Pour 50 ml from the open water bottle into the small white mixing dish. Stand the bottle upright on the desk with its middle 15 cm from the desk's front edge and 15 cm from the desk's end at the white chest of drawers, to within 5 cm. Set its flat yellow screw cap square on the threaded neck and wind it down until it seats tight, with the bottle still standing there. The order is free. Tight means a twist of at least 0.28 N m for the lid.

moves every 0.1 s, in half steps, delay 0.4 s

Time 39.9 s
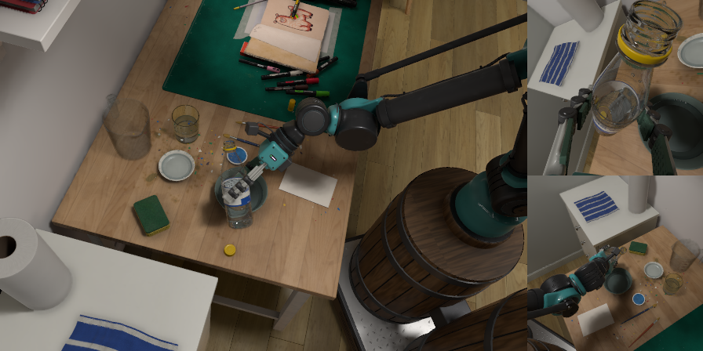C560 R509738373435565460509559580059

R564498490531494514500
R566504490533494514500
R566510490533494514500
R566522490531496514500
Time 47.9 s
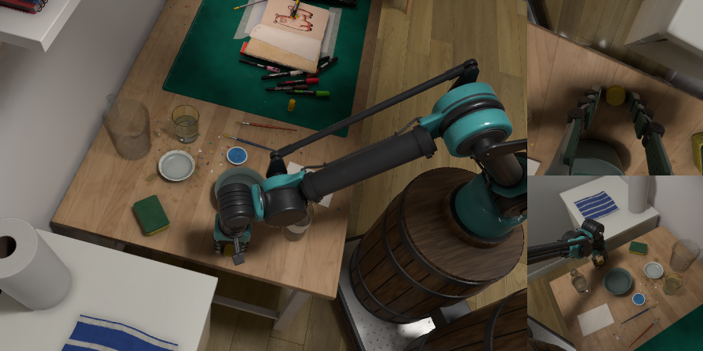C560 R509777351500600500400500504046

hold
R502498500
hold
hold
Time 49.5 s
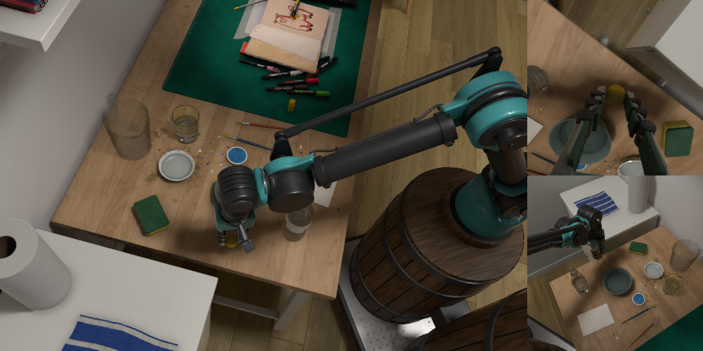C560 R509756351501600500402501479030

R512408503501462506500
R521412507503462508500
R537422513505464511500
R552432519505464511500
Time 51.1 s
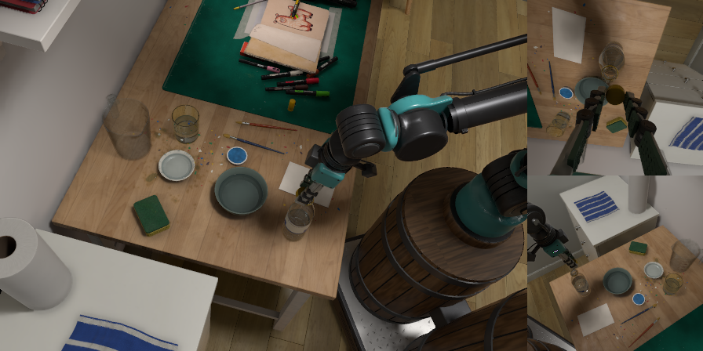C560 R549718364481598504472499404030

hold
hold
R502504500
R502508500
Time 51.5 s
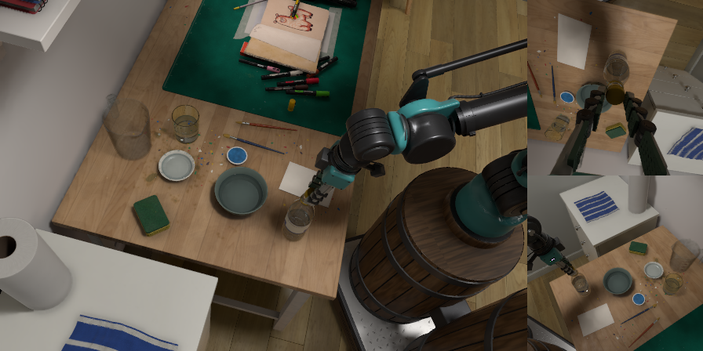C560 R553721366482598505475501403030

R502508500
R500504500
R498500500
R496498501
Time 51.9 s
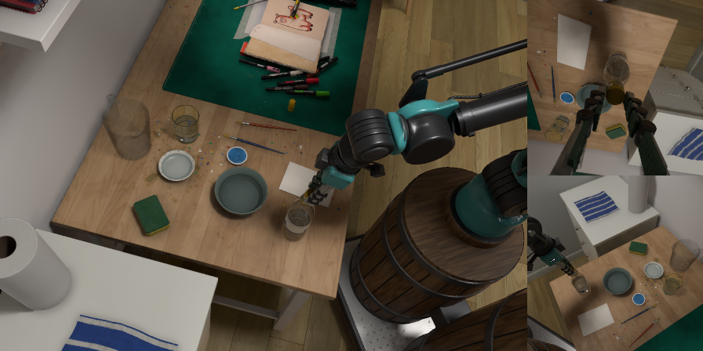C560 R553722366482598505475501403030

R496498501
R496498501498500500500
R496498501497500494500
R496500501496500485500
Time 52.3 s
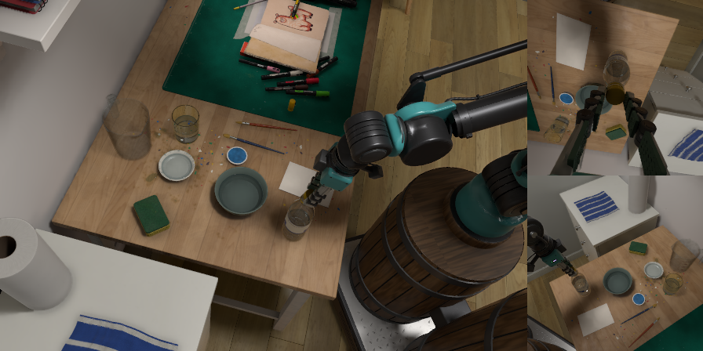C560 R553723366482598505475501403030

R498500500496500479500
R498502500496500479500
R500502500496500485500
R504504500497500490500
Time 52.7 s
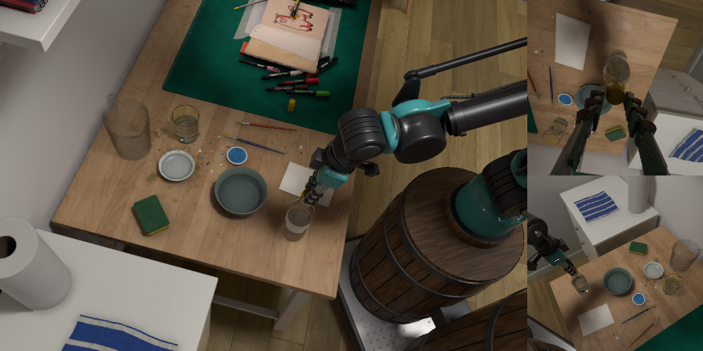C560 R552723366486599504475500403030

R504504500
R504502499
R504500499
hold
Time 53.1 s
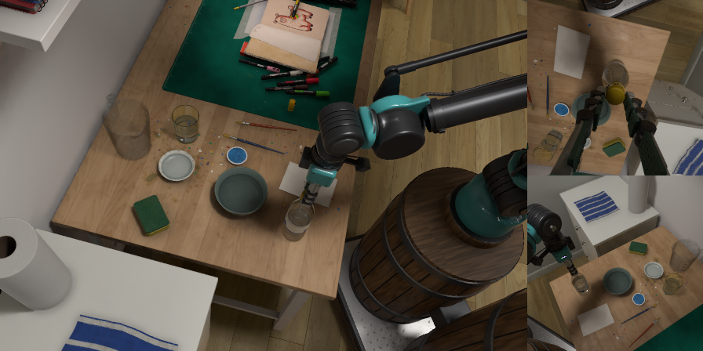C560 R551724366499600500475500403030

hold
R502504500500516500500
R502510500500536500500
R504512500500566500500
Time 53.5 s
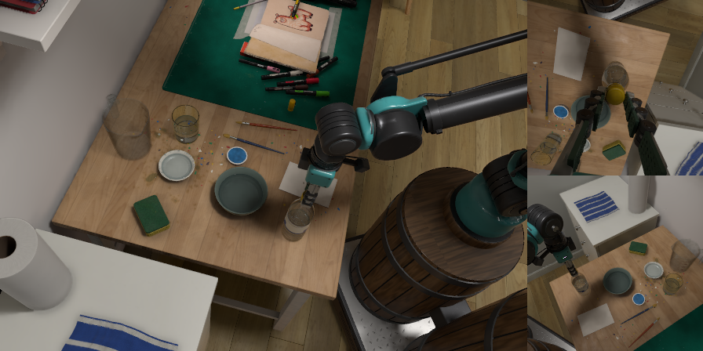C560 R551725366500600500475500403030

R504514500500594500500
R502514498500606500500
R502516498500608500500
R502518498500610500500
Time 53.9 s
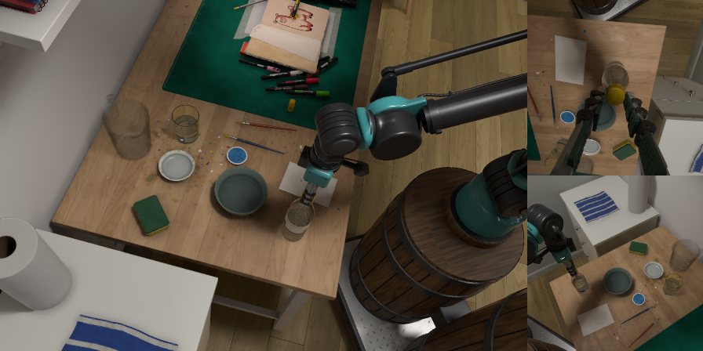C560 R551725366500600500457500410030

R502520500498610500500
R502522498498608500500
R502522498500608500500
R502524498500610500500
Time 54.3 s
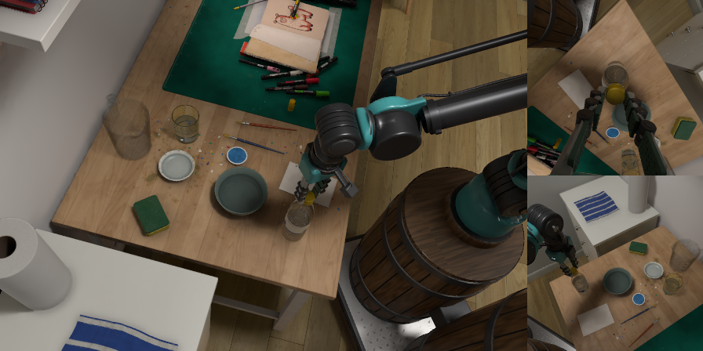C560 R551725366500600500406500467030

R502526498500610500500
R502528498500610500500
R500530498500610500500
R500530498500608500500
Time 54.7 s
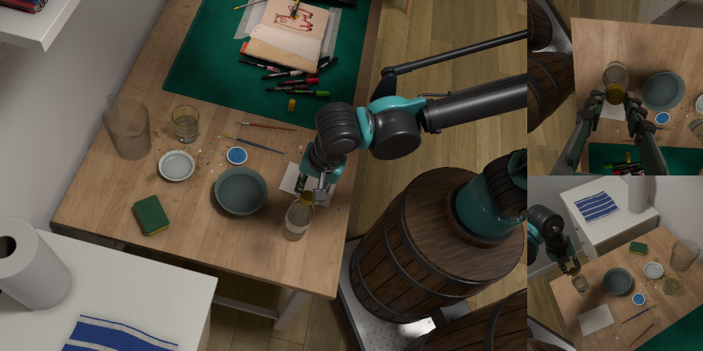C560 R551725366500600500411500546030

R500532498500608500500
R500534500500610500500
R500536500500610500500
R500538500500610500500
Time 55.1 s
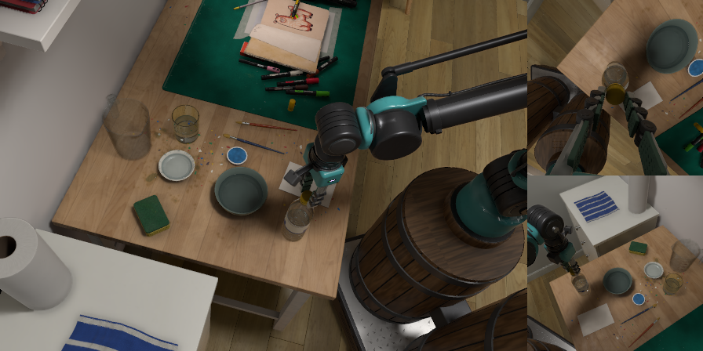C560 R551725366500600500474500597030

R500538502500610500500
R500540502500608498500
R500540502500608498500
R502540502500610498500
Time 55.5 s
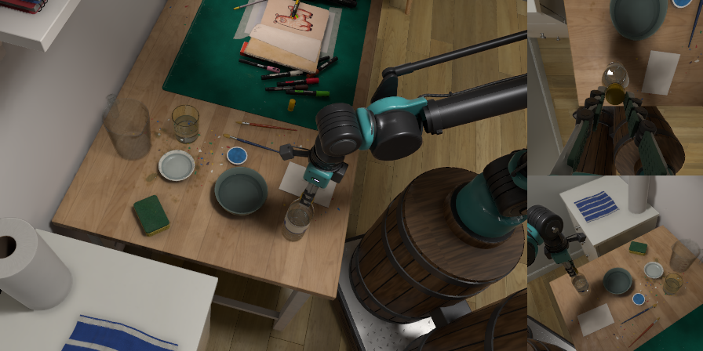C560 R551726366499600500553501585030

R502540502500610500500
R502540502500610498500
R502540502500608498500
R502540502500598498500
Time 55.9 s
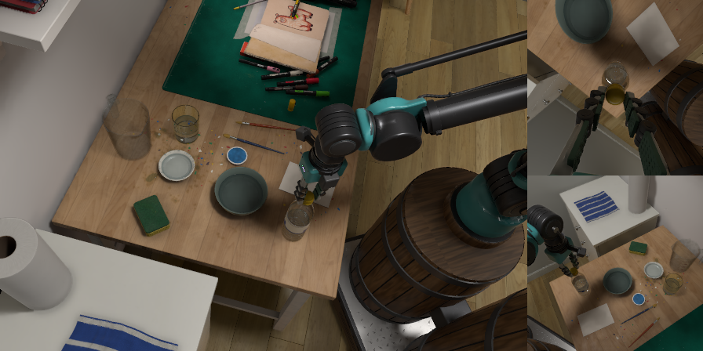C560 R551726366500600500598501520030

R502530500500582500500
R502526498500548500500
R500526498500518500500
hold
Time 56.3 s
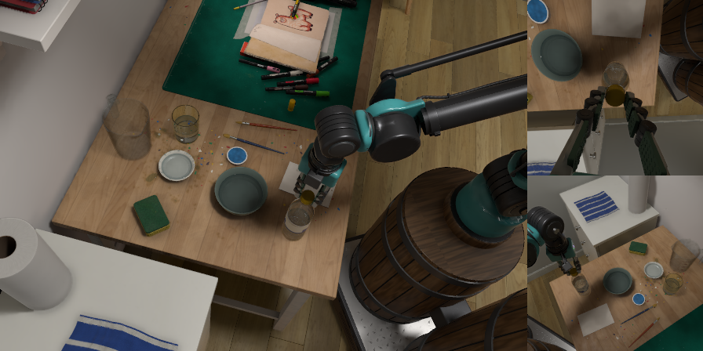C560 R551728366500600500583500444031

hold
R500512498
R500500498498502500510
R500498498500502500507
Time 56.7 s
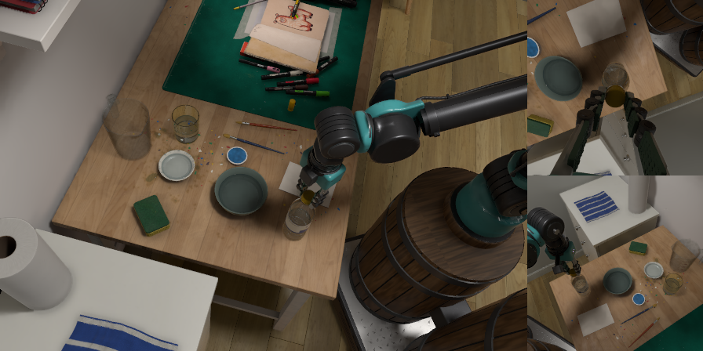C560 R552728366500600501563500422030

hold
hold
R502496500500496500500
R502486500500484500500
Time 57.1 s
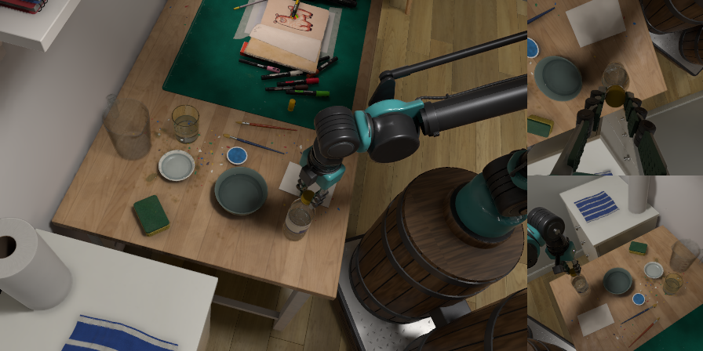C560 R551728366500600500562500422030

R502478500498472502500
R502474500498464502500
R502474500500460500500
R502484500502440500500
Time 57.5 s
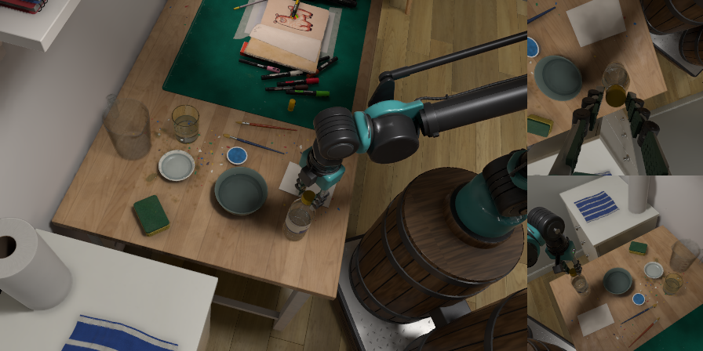C560 R551727366500600501564500423037

R502494498500426500500
R502498498500450500500
R502498500500482500500
hold
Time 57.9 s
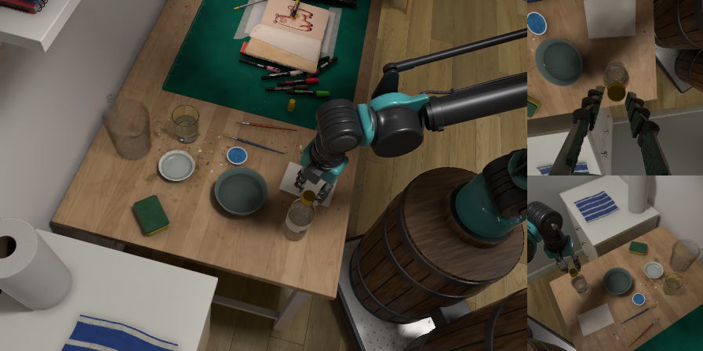C560 R551723366500600500584500446037

R502496500500500500481
hold
hold
hold
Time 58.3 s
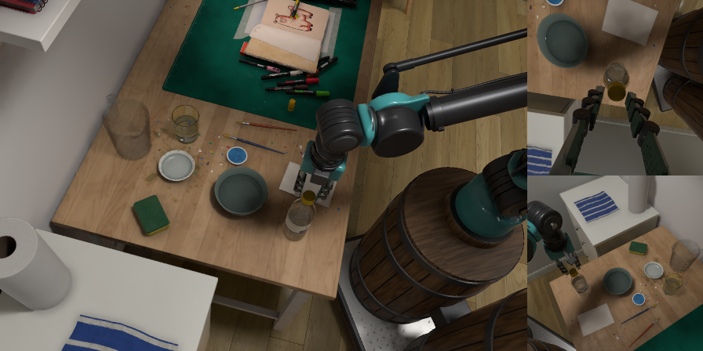C560 R551723366500600500596500474037

hold
hold
R502498500
R502502500
